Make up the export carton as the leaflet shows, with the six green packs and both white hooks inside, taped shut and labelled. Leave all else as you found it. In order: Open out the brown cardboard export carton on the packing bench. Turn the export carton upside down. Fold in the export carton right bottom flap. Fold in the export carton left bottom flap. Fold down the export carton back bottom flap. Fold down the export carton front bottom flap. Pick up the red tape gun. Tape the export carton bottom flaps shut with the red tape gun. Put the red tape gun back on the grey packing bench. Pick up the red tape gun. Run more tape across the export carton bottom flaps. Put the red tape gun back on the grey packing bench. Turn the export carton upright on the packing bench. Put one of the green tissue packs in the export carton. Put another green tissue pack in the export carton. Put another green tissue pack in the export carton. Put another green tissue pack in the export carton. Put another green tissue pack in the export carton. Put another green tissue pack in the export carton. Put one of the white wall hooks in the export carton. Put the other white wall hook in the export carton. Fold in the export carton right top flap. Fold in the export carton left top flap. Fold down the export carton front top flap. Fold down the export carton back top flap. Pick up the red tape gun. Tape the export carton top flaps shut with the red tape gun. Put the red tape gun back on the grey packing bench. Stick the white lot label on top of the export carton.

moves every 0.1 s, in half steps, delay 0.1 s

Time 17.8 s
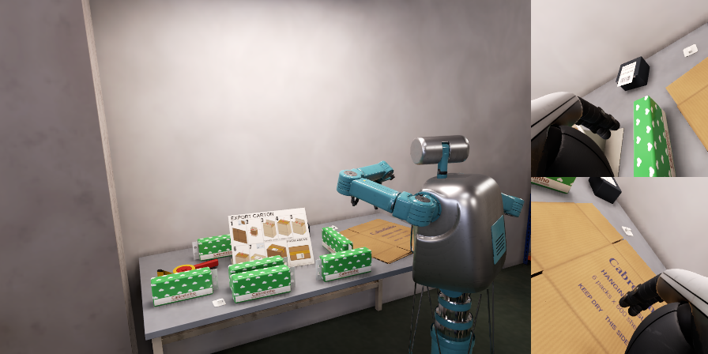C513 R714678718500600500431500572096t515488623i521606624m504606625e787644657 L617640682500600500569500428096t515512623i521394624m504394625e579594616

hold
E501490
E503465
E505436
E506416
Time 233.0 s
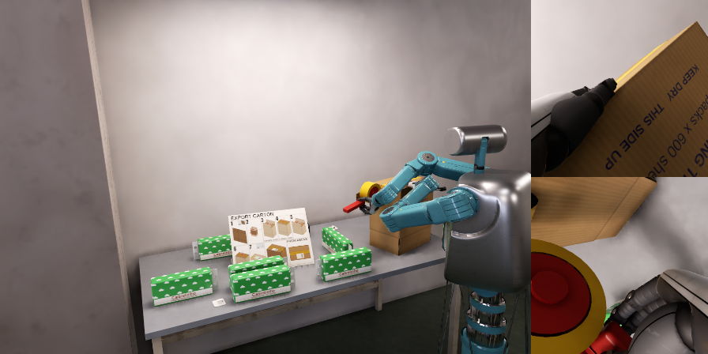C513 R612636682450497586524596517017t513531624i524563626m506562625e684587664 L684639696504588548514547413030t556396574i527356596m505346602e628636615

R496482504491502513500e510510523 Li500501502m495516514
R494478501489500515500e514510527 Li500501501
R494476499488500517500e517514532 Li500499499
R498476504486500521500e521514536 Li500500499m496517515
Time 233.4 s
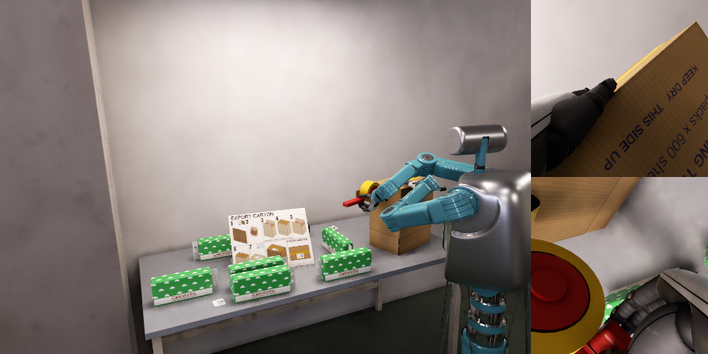C513 R611632682450499587513599509017t515531624i524563626m507562625e686589669 L684639697504588548514547413030t556396574i527356596m504346601e628636615

R503480506484500525500e524516540 Li500501501
R511482509484500527500e532520547
R515484511482500526500e536524549
R515484513481500528500
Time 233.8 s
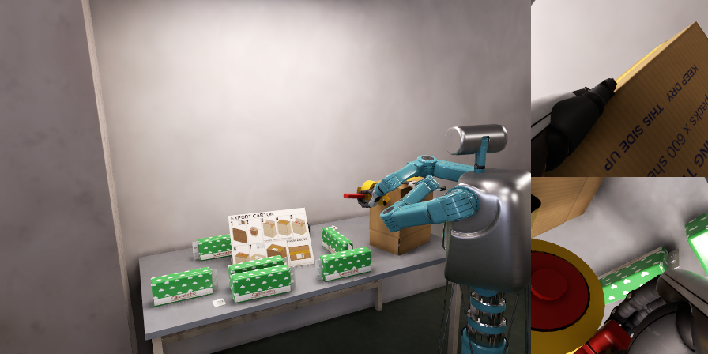C513 R613628683450501587494600495017t515531625i524563626m507561625e691593678 L684639697503588548514547413030t556396574i527356596m504347602e628636615

R515486511481500528500
R509478509484500525500
R504468504486500521500
R496454500488500517500
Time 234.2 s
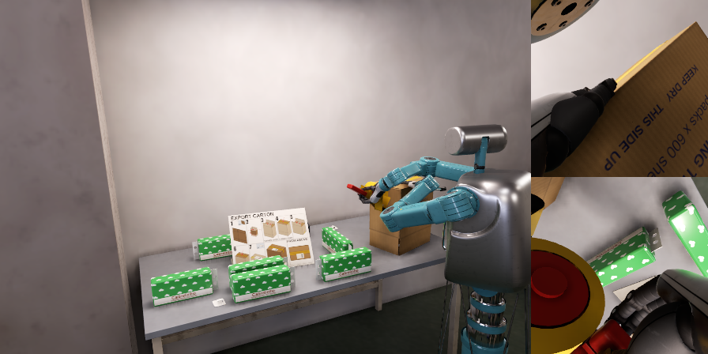C513 R615624685450503587474595481017t516531625i524564626m507561625e699596687 L684639697503588548514547413030t556396574i527356596m504347602e628636615

R492440495491500515500 L496514500
R492430495491500513500 L496512498i500501501e498492502
R498422500491500513500 L496508496e494484503
R507416507490500517500 L497500492m496517515e491478505
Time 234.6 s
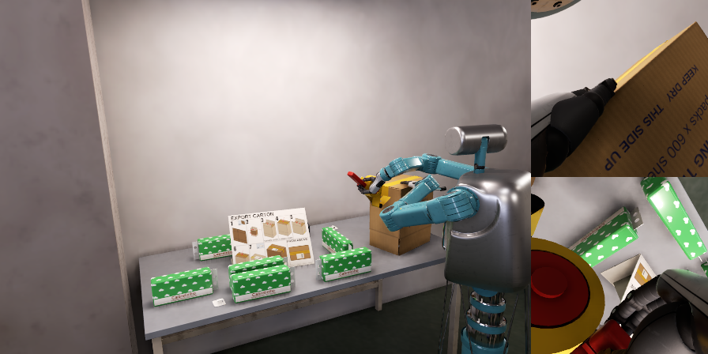C513 R614611685450505586463589473017t516531625i524564626m507561625e701592689 L684639696503588548514547413029t556396574i527357597m504347602e628636615

R517412514488500519500 L497492490e489476507
R525410516488500519500 L499486488e487468507
R526408518488500519500 L499482486m497512510e485460507
R526406518488500521500i497481492m500493497e531484515 L501478484m498510509e485454507
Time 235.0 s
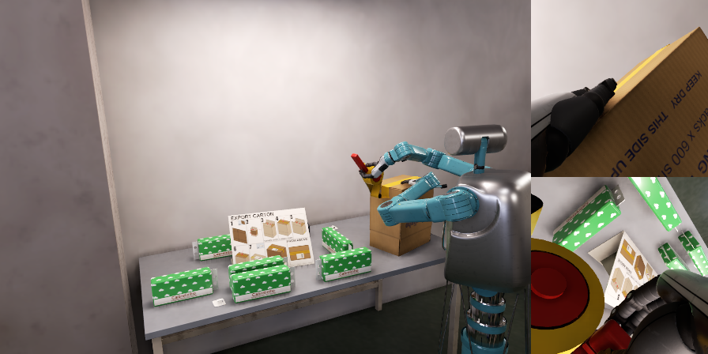C513 R618592688449506586450579465017t516531625i524563626m507561625e707587692 L684635694504589546515545412025t556396574i527357597m502355610e626630616

R526406518486500521500 L501476484i500499499m499508507e485452507
R528408519486500519500 L501474486m500505504e486450505
R530410521486500521500 L499474484m502494495e482452500
R536416523486500523500 L490472477m503488490e474450494
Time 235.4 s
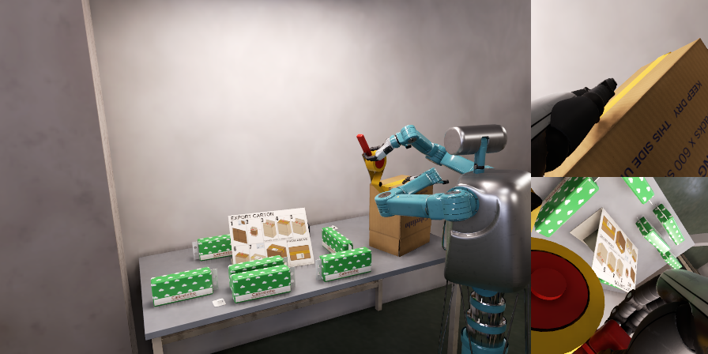C513 R624572692448507585439566457017t516530625i524563626m507561625e714582694 L684630691504589545516544411022t556396574i527356596m501363617e622620618

R544426528486502523500 L479472470m503489490e465452485
R553434535484502527500 L463474463m502492492e454468474
R561442540481500528500 L452474455m501494494e449484465
R564448544481500528500 L446474451m500496496e449490461
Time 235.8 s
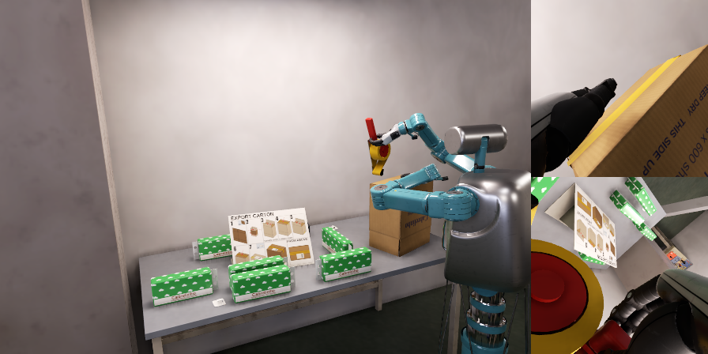C513 R634557698447508584427547450017t516530625i524563625m507561625e722580698 L679625684504589545516544411028t556396574i527356596m504349605e616611614

R564448544481500528500 L444474449e448492455
R564450542481500528500 L444474449e446492451
R566450542481500528500 L444472451e454502452
R568456544482504526500 L445470459498500502500e458502454
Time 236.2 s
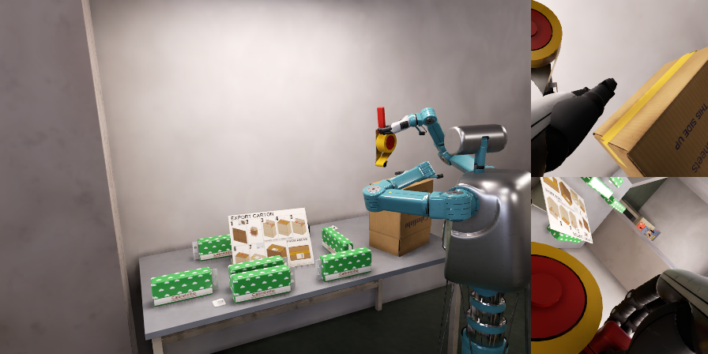C513 R648546708445509583420522444016t515530625i524562625m507561625e735584703 L667619673504589545516544412030t556396574i527356596m504347602e604609605

R572460545486506523500 L444468471496500502500
R580472543491510515500 L445462489492500503500
R586482544493514507500 L447454505490502503500
R590488544496518502500t501523492i496483494m499494498 L448450517490502503500
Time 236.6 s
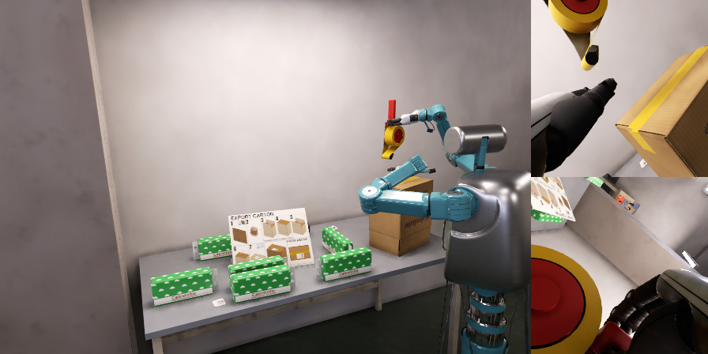C513 R664539718448509585415504447016t514530625i524562625m507561625e746587706 L655611668503591541515540410030t556396574i527356596m504347602e597607596

R592492545496518500500 L446450521488500503500
R592494545496518500500 L446448523488500505500
R592494545496520500500 L447448525488502505500
R594494545496520500500 L447450525488502505500
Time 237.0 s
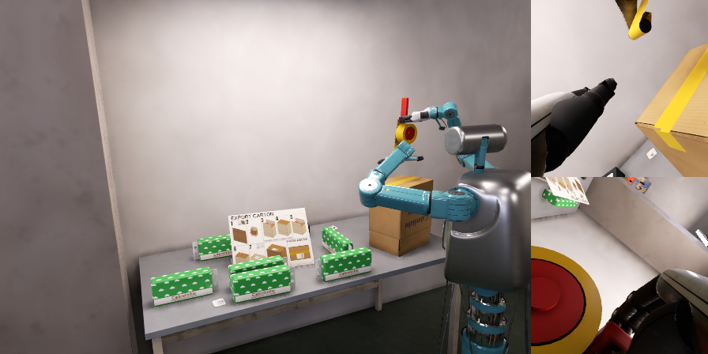C513 R685538728459512591409502459016t513530625i522562625m507561625e759589706 L643600672501594533513532406030t556396574i527356596m504347602e596600593

R592494545498518500500 L446450523488500505500
R586494544498518500500 L448452521490500503500
R579494539496518500500 L454456520490500503500
R560494530498512500500t502524492 L465468515494500503500
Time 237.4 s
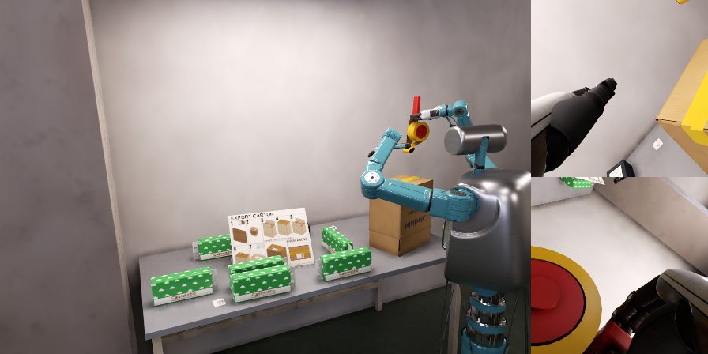C513 R704537738472514595404501472016t513530625i522562625m507561625e770590704 L632590677499597524511524404030t556396574i527356596m504347602e598592594

R541496518500508500500 L477478510496500502500
R519498508 L490490503
L496496500
R498498498498502500500
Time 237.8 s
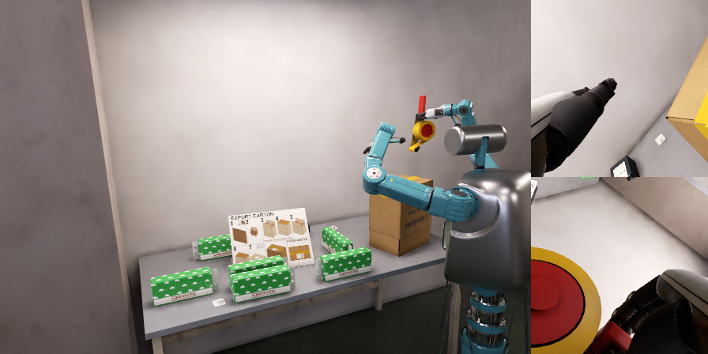C513 R712536742477514596403501476016t514530625i522562625m507561625e774591702 L628586679498598520511520403030t556396574i527356596m504347602e600588596

R498498498
hold
hold
hold
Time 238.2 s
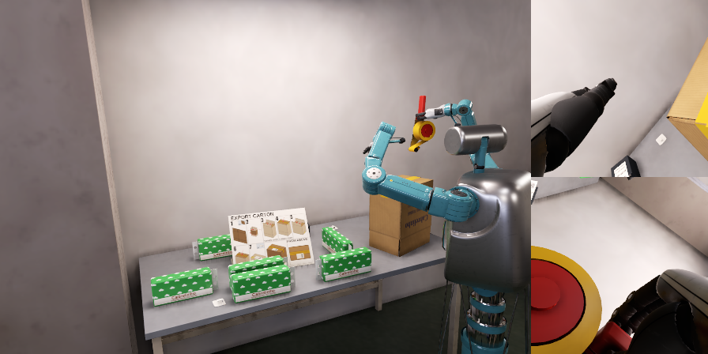C513 R712536742478515596403500477016t514530625i522562625m507561625e774590703 L627586679498598521511521403030t556396574i527356596m504347602e600588596

hold
R500496496
hold
R500498498
Rt503524492m499493498
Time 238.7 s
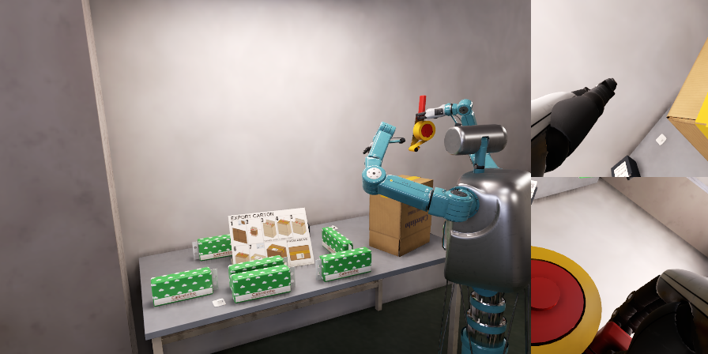C513 R712536741478515596403500477016t514530625i522562625m507561625e774590703 L627586679498598521511521403030t556396574i527356596m504347602e600588596

hold
B501501500
B503506499
B507514499
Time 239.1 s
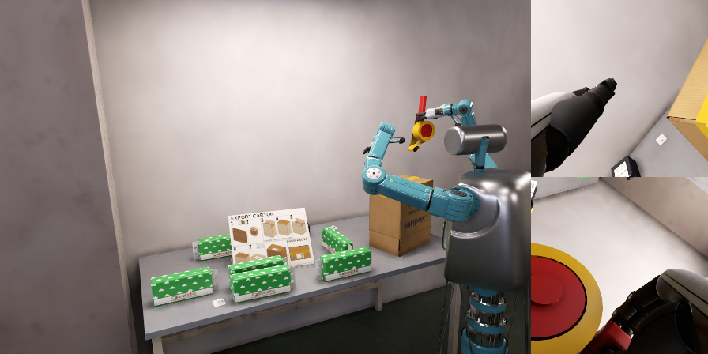C513 R712536741478515596403500477016t515530625i522562626m506561625e774590703 L627586679498598521511521403030t556396574i527356596m504347602e599588596

B511521498
L494500497500500500500 B514528498
B517534497
B520540496
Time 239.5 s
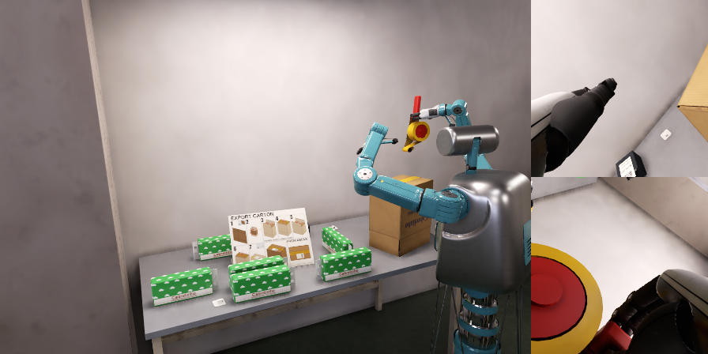C513 R702536739478515596402500478016t515530625i522562626m506561625e765590700 L616586676498598521510521403030t556396574i527356596m504347602e590588594

B523545496
B525549496
B527553495
B528557495
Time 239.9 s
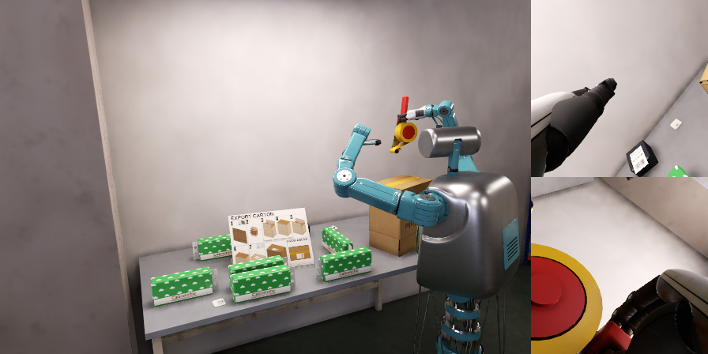C513 R681536733479515597402500479016t515530625i522562626m506561625e745590694 L595586672498598521509521403030t556396574i527356596m504347602e569588590

B530559495
B531560495
B531561494
B531562494
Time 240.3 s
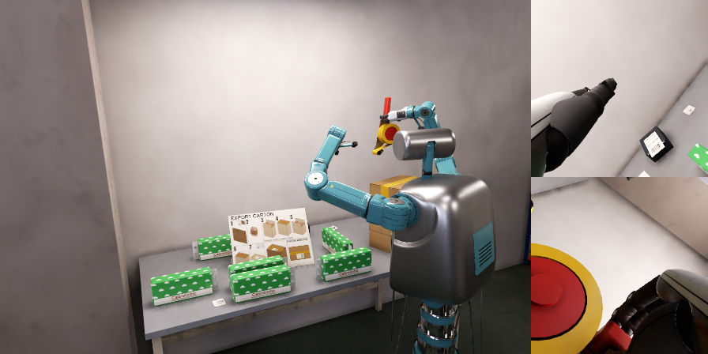C513 R654536726481515597402500481016t515530625i522562626m506561625e718590686 L567586667499598521507521402030t556396574i527356596m504347602e541588585

B531561495
B530559495
B529557495
B527554495
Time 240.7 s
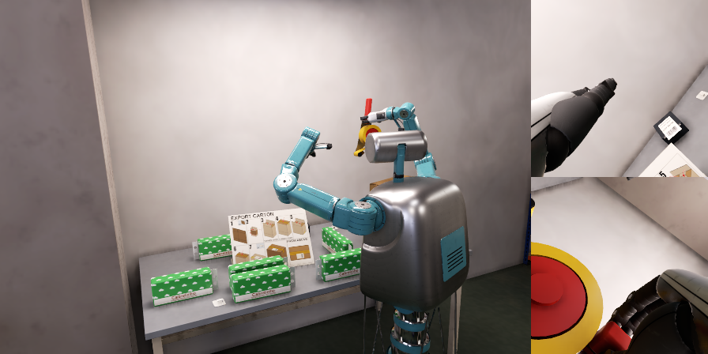C513 R627536720483515597402500482016t515530625i522562626m506561625e690590679 L539586662499598521506521402030t556396574i527356596m504347602e511588581

B525550495
B523545496
B520540497
B517534497
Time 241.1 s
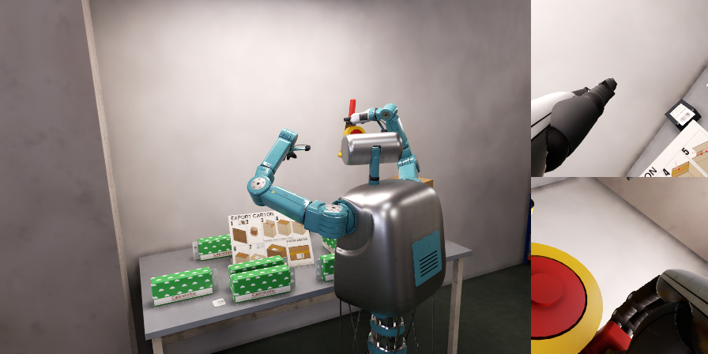C513 R605536715484515598401500484016t515530625i522562626m506561625e667590673 L517586658500598521504521402030t556396574i527356596m504347602e487588578

B514528497
B511521498
R504498500500498500500 B507515499
B504508499
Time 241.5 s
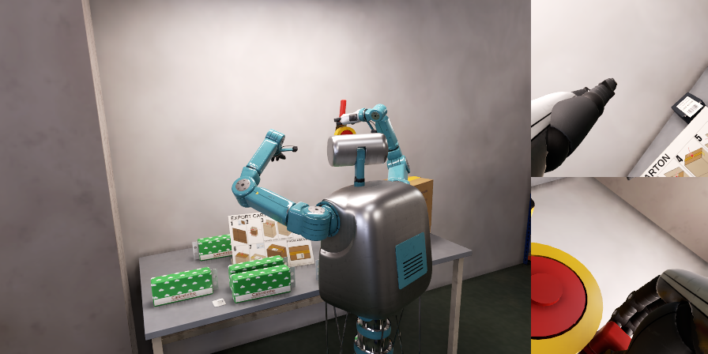C513 R594536713485515598401500484016t515530625i522562626m506561625e654590670 L505586656500598521504521402030t556396574i527356596m504347602e472588576

B502504500
B503506500
Rt501524492i499484494m500494497 B506514499
B509522498
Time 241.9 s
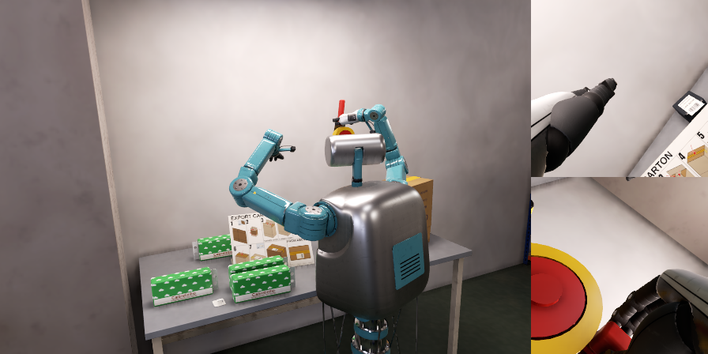C513 R592536712484515598401500484016t515530625i522562626m506561625e651590669 L503586656499598521503521402030t556396574i527356596m504347602e469588575

R490498496 B512530498
B515536498
B518542497
B520547497
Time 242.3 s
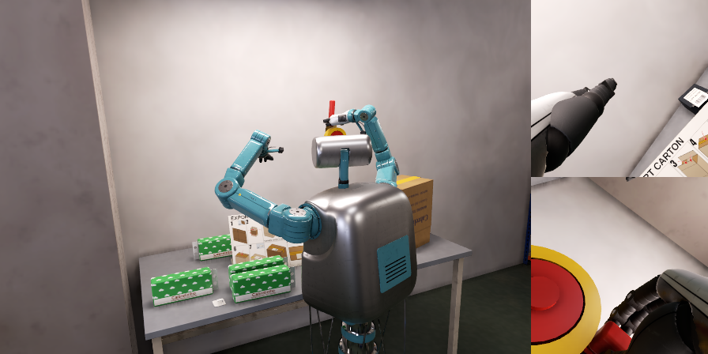C513 R578536708485515598401500484016t514530625i524562626m507561625e638590665 L489586652500598521503521402030t556396574i527356596m504347602e456588573

B522552497
B523556496
B525559496
B526561496
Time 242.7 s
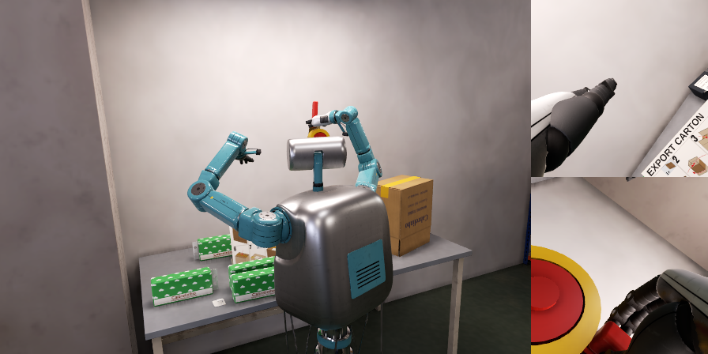C513 R554536702486515598401500486016t514530625i524562626m507561625e616590659 L464586647500598521502521402030t556396574i527356596m504347602e432588568

B526562496
B526563495
B527563495
B526562496
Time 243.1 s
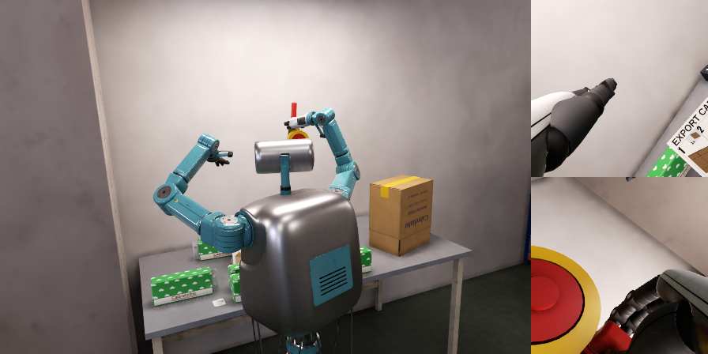C513 R527536695487515598401500487016t514530625i524562626m507561625e588590651 L436586642500598521500521402030t556396574i527356596m504347602e403588563

B525560496
B524557496
B523553497
B520549497
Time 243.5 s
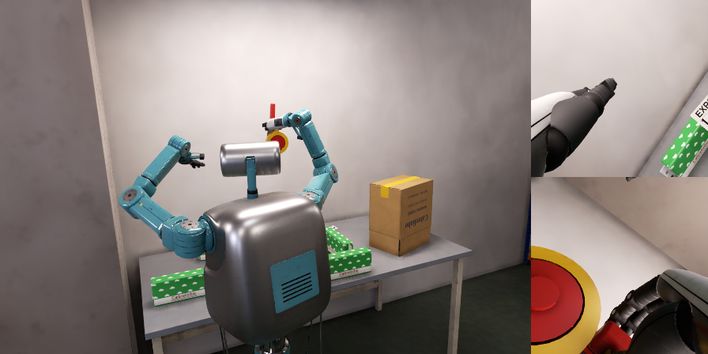C513 R500536689488515598401500488016t514530625i524562626m507561625e561590644 L409586637501598521499521402030t556396574i527356596m504347602e375588558

B518544497
B516538497
B513531498
B510525498
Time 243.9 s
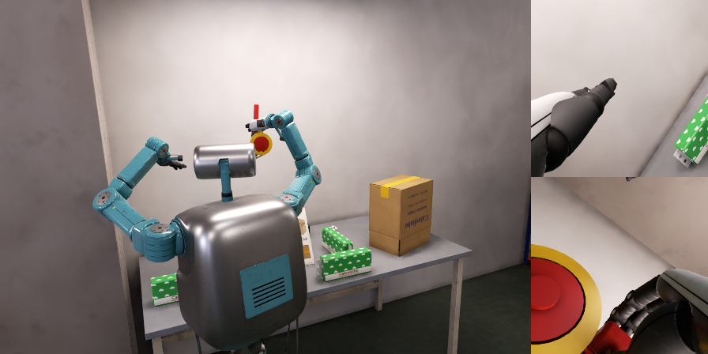C513 R482536685489515598401500489016t515530625i524562626m507561625e540590639 L390586633501598521498521402030t556396574i527356596m504347602e354588555

B508518499
B505510500
hold
hold
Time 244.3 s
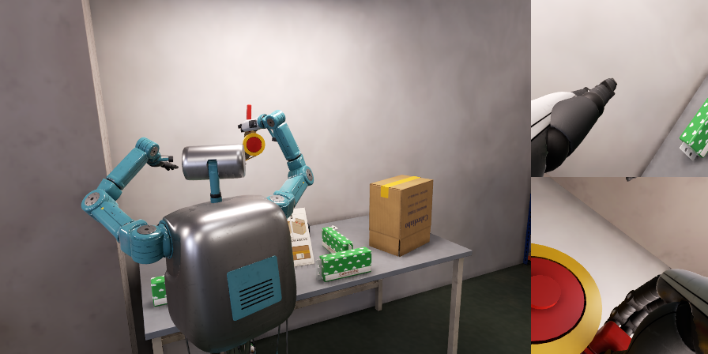C513 R475536683489515598401500489016t515530625i524562626m507561625e532590637 L383586632501598521498521402030t556396574i527356596m504347602e345588554

Rt502524492i497483494m499494498 L504500500
hold
hold
hold
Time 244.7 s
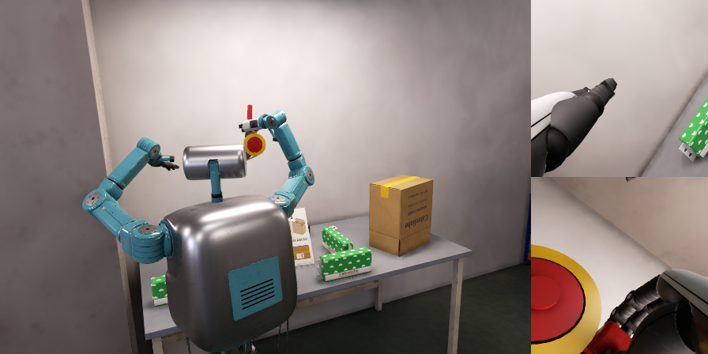C513 R475536683489515598401500489017t515530625i524562626m506561625e532590637 L384586632501598521498521402030t556396574i527356596m504347602e345588554

hold
hold
hold
R488508496500502500500
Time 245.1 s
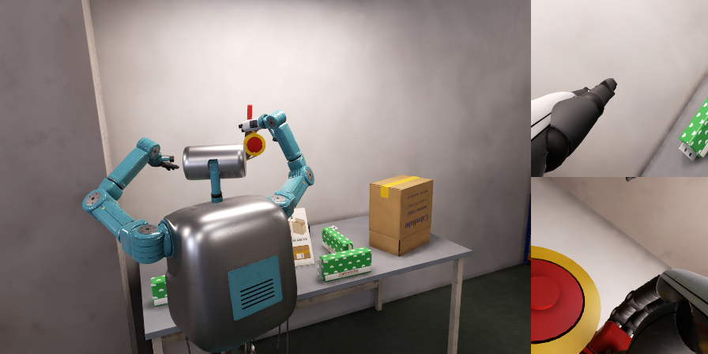C513 R475536684489515598401500489017t515530625i524562626m506561625e532590637 L384586632501598521498521402030t556396574i527356596m504347602e345588554

R474520495500506498500
R454536492500510498500
R436550489500512498500
R423560487498514498500
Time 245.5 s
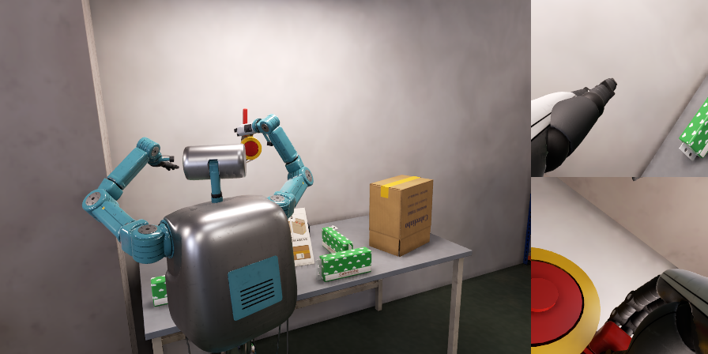C513 R468542682495515599400501495016t514530625i524562626m506561625e531592638 L384586632501598521498521402030t556396574i527356596m504347602e345588554

R419564485498514498500
R417564485498514496500
R417564485498516496500
R417564485500516498500
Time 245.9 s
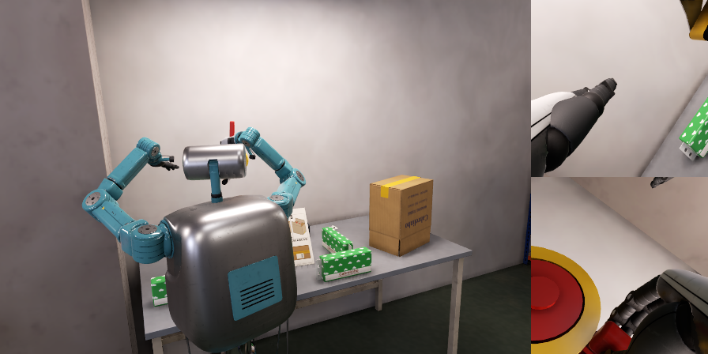C513 R451556679506517598400503506016t515530625i524562626m506561625e522595642 L384586632501598521498521402030t556396574i527356596m504347602e345588554

R419566485500516498500
R419566485498516496500
R417564485498516496500
R417564487498516498500
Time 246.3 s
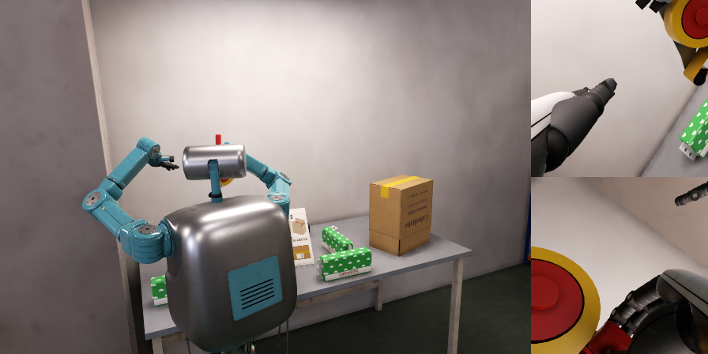C513 R434571676519517597402505518016t515530625i524562626m506561625e507597645 L384586632501598521498521402030t556396574i527356596m504347602e345588554

R417564487500516498500
R419564485500514496500
R419566485498514496500
R419564485498516498500
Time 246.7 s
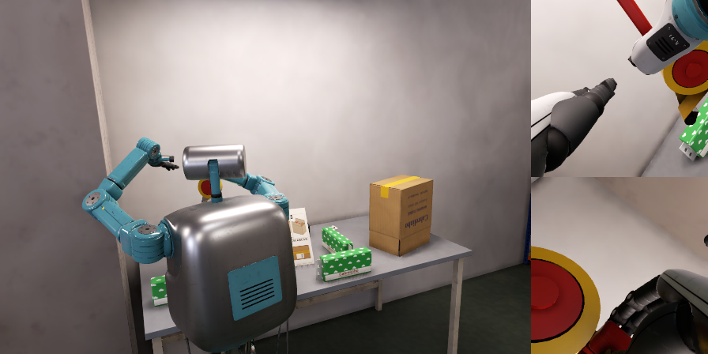C513 R417585673530517594405507529016t515530625i524562626m506561625e488601645 L383586632501598521498521402030t556396574i527356596m504347602e345588554

R417564485500516498500e413514475
R417566487500514496500e415514469
R419564487498514496500e414518463
R423562487498514498500e416520457
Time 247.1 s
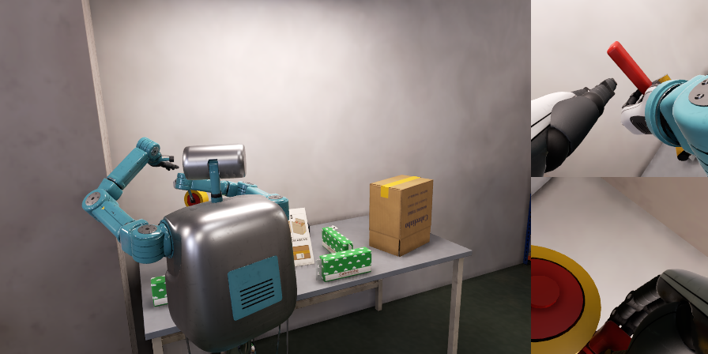C513 R400599670542517589409508541016t515530625i524562626m506561625e469605640 L383586632501598521498521402030t556396574i527356596m504347602e345588554

R430556489500512498500e426518455
R448540490500508498500e444512462
R468526493498506498500e465506473
R486512499
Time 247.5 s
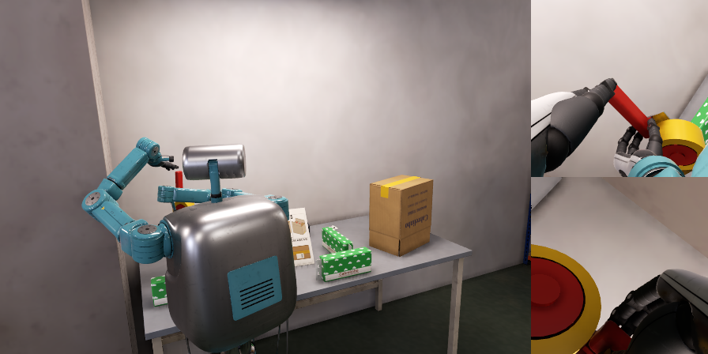C513 R387610667550517585413510549016t515530625i524562626m506561625e453608630 L383586632501598521498521402030t556396574i527356596m504347602e345588554

hold
R500498500
R500498500
R500502500
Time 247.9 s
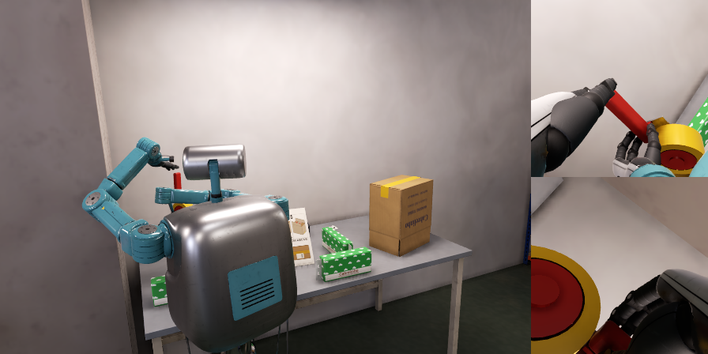C513 R386611667551517584414510550016t515530625i524562626m506561625e451609629 L383586632501598521498521402030t556396574i527356596m504347602e345588554

R500512500498502502500
R502526502496504502500
R502550502492506502500
R504572502490508504500
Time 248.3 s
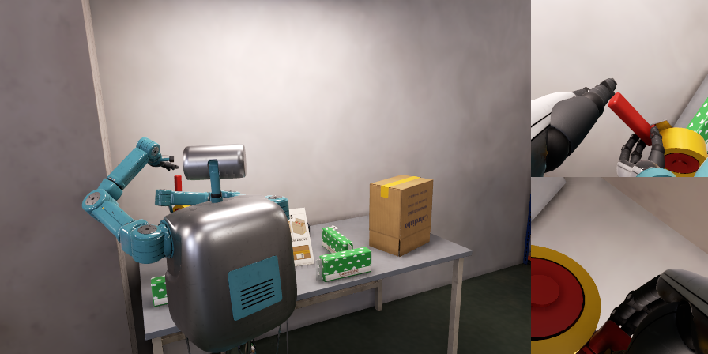C513 R386616668552520583415510551016t515530625i524562626m506561625e451610628 L383586632501598521498521402030t556396574i527356596m504347602e345588554

R504586502488510506500
R504590504486510507500e498532492
R504592502486510507500e498514496
R506592502486512509500e498514494
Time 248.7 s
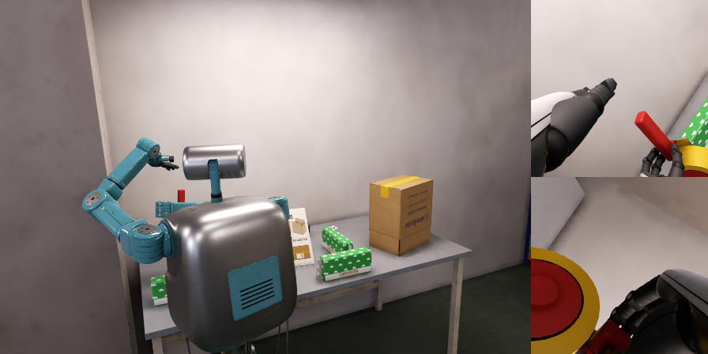C513 R387635668557529577418511556016t515530625i524562626m506561625e450618627 L383586632501598521498521402030t556396574i527356596m504347602e345588554

R508586504486514509500e496524488
R506580506484514511500e493530484
R508572506485518515500e493526486
R508564508483520517500e492512488
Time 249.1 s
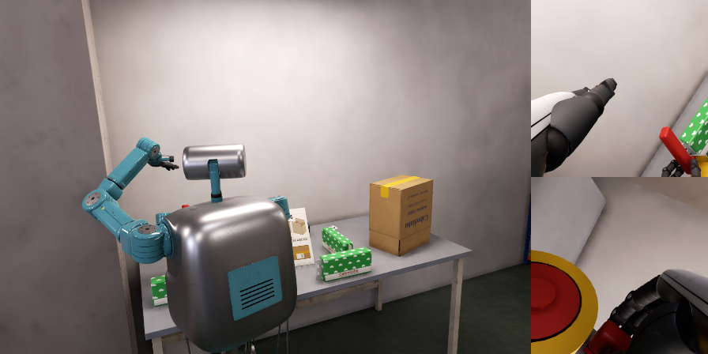C513 R389654669562541567424511564016t515530625i524562626m506561625e449623624 L383586632501598521498521402030t556396574i527356596m504347602e345588554

R510556508483522519500i497482493m500495499e494508490
R510550508481522521500e496504494
R512546508481520523500e504504502
R512540510481518525500e514506509
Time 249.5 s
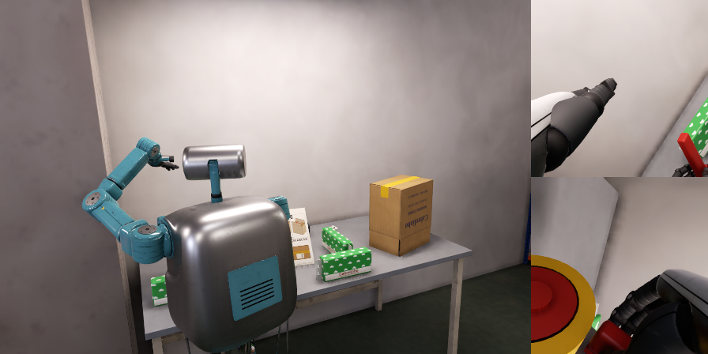C513 R391667670565558550434510574016t515530625i523562626m506561625e448626622 L383586632501598521498521402030t556396574i527356596m504347602e345588554

R514534509481514527500e527516517
R516530509481512529500
R516530509481512529500
R516532509481510529500
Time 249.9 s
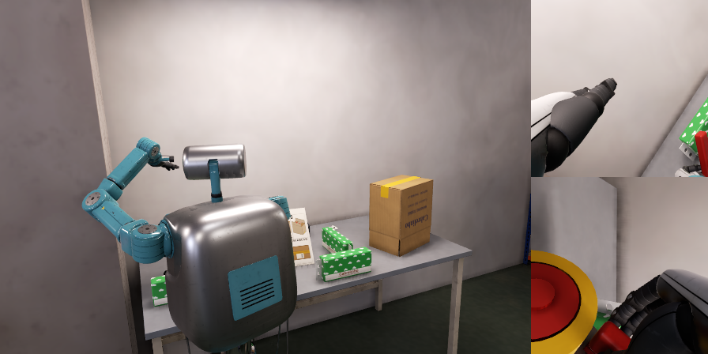C513 R394675672555576534440508580017t515529625i523562626m506560625e453629625 L384586632501598521498521402030t556396574i527356596m504347602e345588554

R516536507481510529500
R516538507483508529500
R514540507483506531500
R514542507483506531500
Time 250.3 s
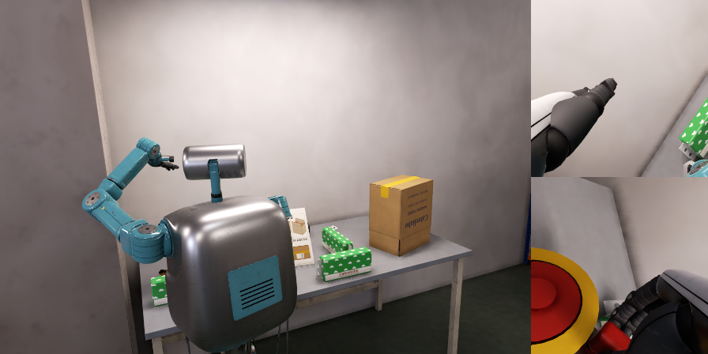C513 R397684673539590520444506583017t515529625i523561626m506561625e462634630 L383586632501598521498521402030t556396574i527356596m504347602e345588554

R514544507483506531500t501525491i498483493m500495498
R514546505483504531500
R514548505485502531500
R512550506485502531500e552530500
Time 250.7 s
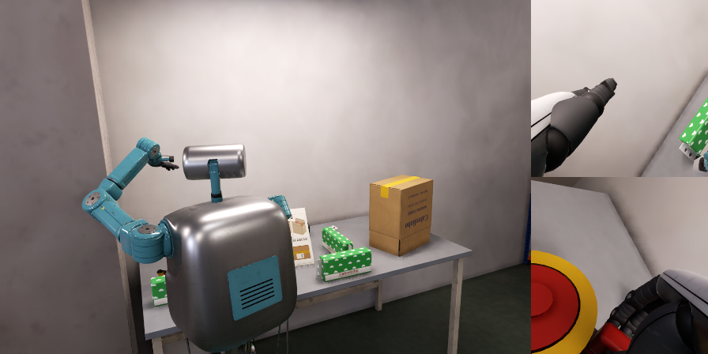C513 R399694674517598507446503584016t514529625i524561625m507561625e474642632 L383586632501598521498521402030t556396574i527356596m504347602e345588554

R510548504485500531500e546526498
R508544504487500527500e540524494
R508536502491500520500
R506528502493500514500
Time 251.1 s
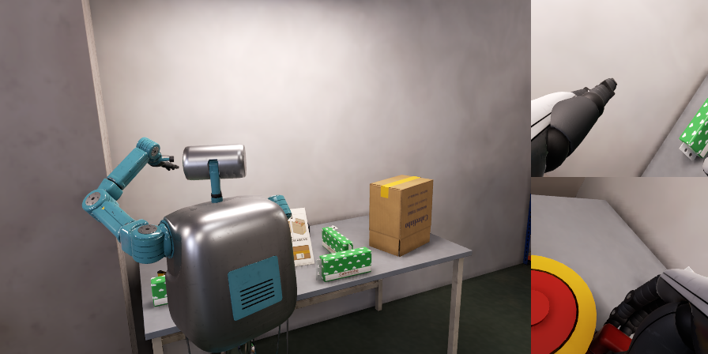C513 R400705674496600497446500584016t513529625i524560625m507561625e483648631 L383586632501598521498521402030t556396574i527356596m504347602e345588554

R504516502494500510500t505525491i497485494m500494497
R502510500496500506500
hold
R500502500
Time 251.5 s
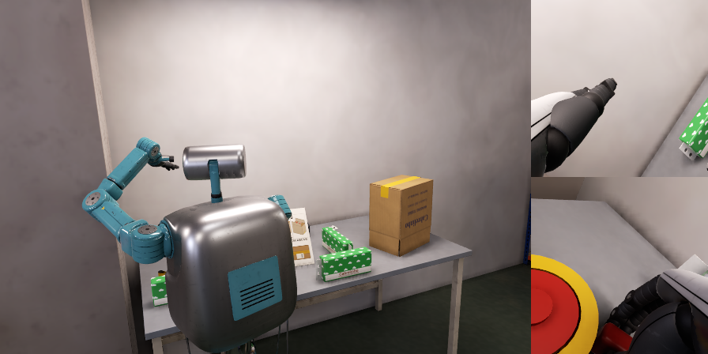C513 R400708675489599494447499585016t512530624i524561625m507562625e486650630 L383586632501598521498521402030t556396574i527356596m504347602e345588554

hold
hold
R500500500502500502500t505519495i498488496m499494498
Rt502506499i499496499m500498500
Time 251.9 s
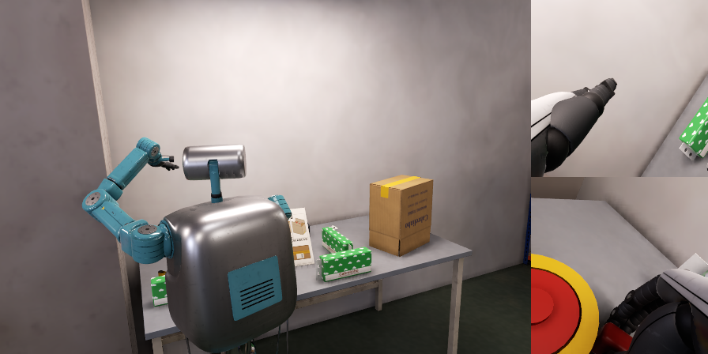C513 R400708675489599494447499585016t512530624i524561625m507562625e486651630 L383586632501598521498521402030t556396574i527356596m504347602e345588554

R500500498500500500500t500499500i500501500m500501500
Rt500499500
Rt500498499i500501499m500502499
Rt500498500i500502500m500502500
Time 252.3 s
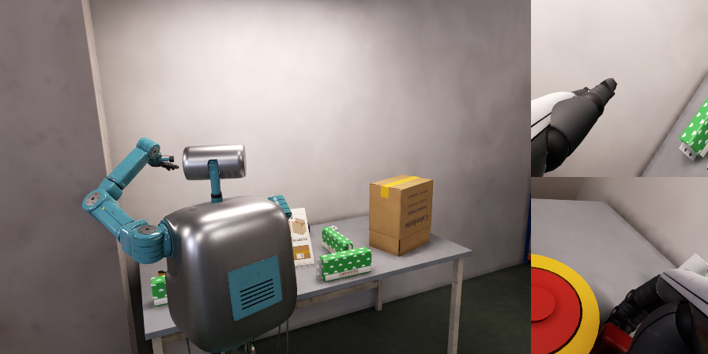C513 R400708675488599494447499585020t512528625i524563625m507564626e487651630 L383586632501598521498521402030t556396574i527356596m504347602e345588554

Rt501495500i500506500m500505500
Rt502491500i500511500m500510500
Rt502487500i500515500m499514500
hold
